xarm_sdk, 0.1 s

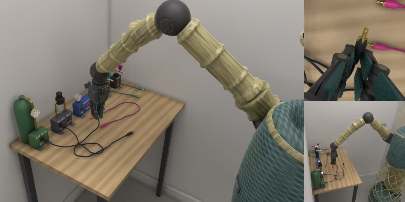R 787 -448 962, 5 5 -100, -74 -67 -7, 12. Base. Camera 478 685 1856, 4 -82 -57, -99 -11 9
arm.set_servo_cartesian([787.0, -448.0, 961.7, -175.9, 0.2, -47.8])
arm.set_gripper_position(92)
base.move(0.0, 0.0, 0.0)

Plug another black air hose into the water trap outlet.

arm.set_servo_cartesian([812.7, -436.1, 948.2, -174.7, 0.0, -32.0])
arm.set_gripper_position(0)
base.move(0.1, 0.0, 0.0)
